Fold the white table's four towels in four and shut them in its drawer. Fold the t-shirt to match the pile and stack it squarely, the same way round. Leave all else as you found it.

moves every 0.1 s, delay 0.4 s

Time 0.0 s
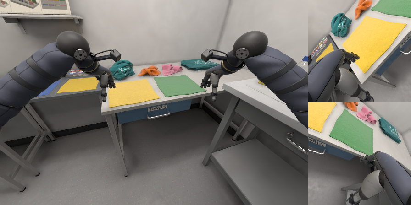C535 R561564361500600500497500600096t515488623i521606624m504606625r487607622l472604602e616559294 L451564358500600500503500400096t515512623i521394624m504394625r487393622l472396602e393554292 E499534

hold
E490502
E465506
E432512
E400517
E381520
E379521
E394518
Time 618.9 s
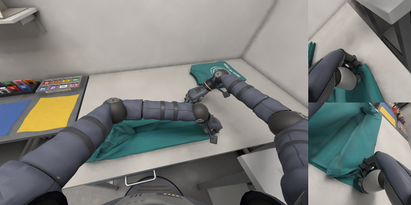C551 R560639358499600499402499480000t516547618i520559623m504559622r487562622l472564610e610583294 L570639312501600500402501480000t518451618i522438624m504439623r488438622l473437609e466585307 E500550

R497502499r500498500 L498501500t503475485i500524490m500511496r500502500l500502500
Rt505526484i501477490m500491497r500498500l500498500 Lt503475485l500502500
R499502500i502476490r500498500l500498499 Lr500501500
Rt506527483r500498500 Lt503474484i499525490m501510496r500502500l500502500
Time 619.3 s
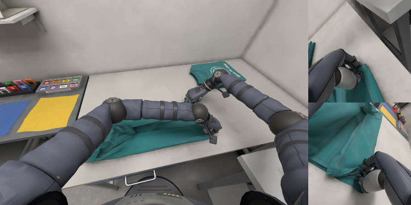C551 R559639358500600500402500480000t516548619i520559624m504558623r487557622l472559610e610583294 L570639312500600500402500480000t517451619i520438625m504440624r488442622l473440609e466585307 E500550

Rm501491496l500498500 Lm501510496
R500502500t504528483i499476489m501491496r500498500 Li500526489
Ri498476489 Lm502510496r500501500l500501500
Li503527489l500501500
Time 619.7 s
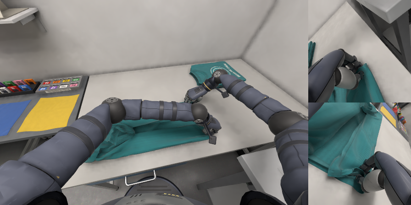C551 R559639358500600500402500480000t515548619i518559625m504557624r487555622l472557609e610583294 L569639312500600500402500480000t518451619i521438625m503442624r488444622l472442609e465585307 E500550

Lt502473483r500501500
Ri498475489l500499500 Lr500501500l500501500
Rm500490495 Ll500501500
Rt504528482 Li495527488m500508496r500501500
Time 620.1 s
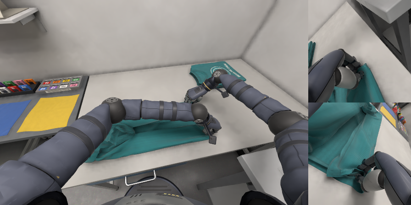C551 R559639358500600500402500480000t516548620i521559625m505556624r487553622l472555609e610583294 L569639312500600500402500480000t519450619i522438626m504445624r488446622l473444609e465585307 E500550

Rr500499500 Ll500501500
Rt505529482i499475488m500490495
hold
Rl501499500
Ri499474488m501489495r500499500 Lr500501500
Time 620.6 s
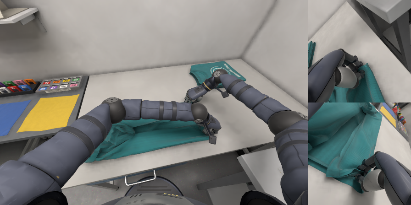C551 R559639358500600500402500480000t516548620i521558626m504556624r487552622l472554609e610583294 L569639312500600500402500480000t521450619i525438626m505447623r488447622l473445609e465585308 E500550

hold
Ri499473488
Rt505528482l500499500
Rr500499500 L500501500
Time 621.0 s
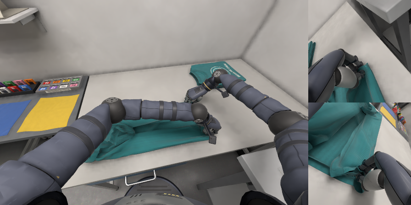C551 R559639358500600500402500480000t515550620i520559626m503556624r487552622l472554610e610583294 L569639312500600500402500480000t521450619i525438626m505447623r488447622l473446609e465585308 E500550

Ri498473487m501488495
R499501500500500500500t505529482i498472487 L500500501
hold
R500501500r500499500l500499500
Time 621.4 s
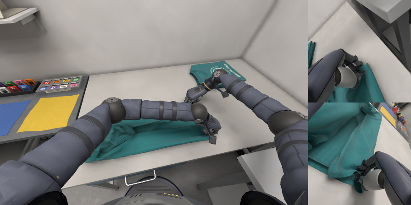C551 R559639358499600500402499479000t515550620i521559626m503556625r487551622l473553610e610583294 L569639312500600500402500480000t521450619i525438626m505447623r488448622l473446609e465585308 E500550

Rt505528481m502487493
hold
Ri497471486
hold
